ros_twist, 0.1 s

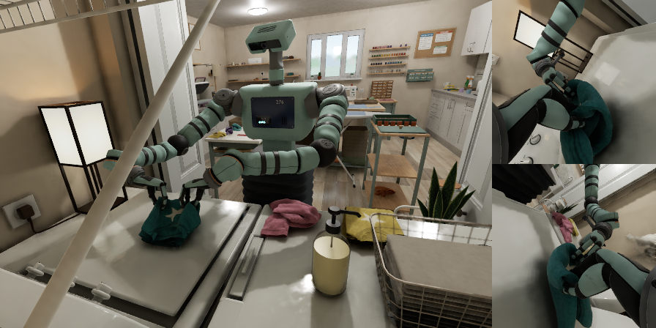R 556 -231 90, 19 33 -93, -25 93 28, 3, tips 11 26 105, 18 42 105, 3 42 107. L 536 -143 88, 31 -25 -92, -13 95 -30, 1, tips 12 -30 106, 18 -43 106, 1 -42 107. Base. Camera 1065 296 470, -86 -38 -35, -38 92 -6

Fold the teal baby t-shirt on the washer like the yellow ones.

right_twist: {linear: {x: 0.000, y: 0.000, z: 0.000}, angular: {x: 0.00, y: 0.00, z: 0.00}}
right_gripper: {position: 0.000}
right_thumb: {thumb_x: 0.000, thumb_y: 0.000, thumb_z: 0.000}
right_index: {index_x: 0.000, index_y: 0.000, index_z: 0.000}
right_middle: {middle_x: 0.000, middle_y: 0.000, middle_z: 0.000}
left_twist: {linear: {x: 0.000, y: 0.000, z: 0.000}, angular: {x: 0.00, y: 0.00, z: 0.00}}
left_gripper: {position: 0.050}
left_thumb: {thumb_x: 0.000, thumb_y: 0.189, thumb_z: -0.010}
left_index: {index_x: -0.005, index_y: -0.146, index_z: -0.018}
left_middle: {middle_x: -0.008, middle_y: -0.145, middle_z: -0.009}
cmd_vel: {linear: {x: 0.000, y: 0.000}, angular: {z: 0.00}}
